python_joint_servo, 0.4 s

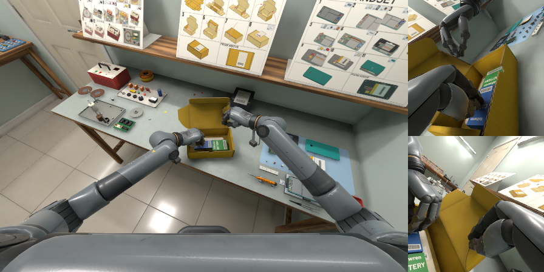R joints 10 38 -25 108 66 -32 -30, 585 -101 929, 36 41 -84, 55 64 54, 0, tips 16 40 123, 24 52 125, 6 50 124, -13 51 121. L joints 15 36 -46 103 48 -28 -16, 527 17 838, 22 -31 -92, -51 77 -38, 0, tips 15 -48 120, 24 -52 125, 6 -51 124, -13 -52 121. Torso joints 724. Base. Head 0 54. Camera 120 -1 1469, 58 0 -81, 0 -100 0
right.servo_j([0.169, 0.663, -0.438, 1.891, 1.159, -0.556, -0.520])
right.gripper.move(0.000)
right.move_thumb(0.016, 0.040, 0.123)
right.move_index(0.024, 0.052, 0.125)
right.move_middle(0.006, 0.050, 0.124)
right.move_ring(-0.013, 0.051, 0.121)
left.servo_j([0.254, 0.628, -0.799, 1.806, 0.844, -0.488, -0.282])
left.gripper.move(0.000)
left.move_thumb(0.015, -0.048, 0.120)
left.move_index(0.024, -0.052, 0.125)
left.move_middle(0.006, -0.051, 0.124)
left.move_ring(-0.013, -0.052, 0.121)
torso.move(0.724)
base.move(0.000, 0.000, 0.000)
head.move(0.000, 0.950)

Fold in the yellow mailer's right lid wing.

right.servo_j([0.143, 0.435, -0.453, 1.831, 0.709, -0.546, -0.275])
right.move_thumb(0.017, 0.044, 0.123)
right.move_index(0.024, 0.049, 0.124)
right.move_ring(-0.013, 0.052, 0.121)
left.servo_j([0.259, 0.623, -0.808, 1.784, 0.856, -0.486, -0.290])
left.move_thumb(0.022, -0.077, 0.103)
left.move_index(0.022, -0.029, 0.113)
left.move_middle(0.006, -0.040, 0.118)
left.move_ring(-0.014, -0.052, 0.121)
